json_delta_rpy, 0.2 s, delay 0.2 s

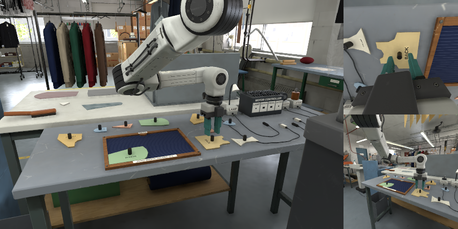R 596 -186 912, 0 0 -100, -10 99 0, 38. Base. Camera -170 281 1295, 88 -33 -33, -35 -94 1

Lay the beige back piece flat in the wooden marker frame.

{"arm": {"position": {"x": 0.7, "y": 0.3, "z": -1.3}}}
